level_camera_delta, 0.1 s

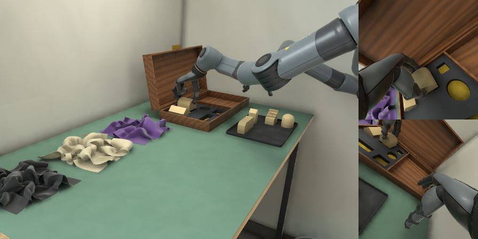R 370 347 1363, 0 100 0, -84 0 54, 96, tips 17 -13 122, 29 106 123, 6 107 125, -18 107 121. L 47 371 1271, 1 100 0, 85 -1 -53, 55, tips 17 -11 123, 27 -83 125, 6 -83 124, -14 -42 56. Base. Camera 1224, 1 34 94, 100 -4 0

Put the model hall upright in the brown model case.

R500500500 L500503500500500500485t502483498i499509499m500508498r500500500
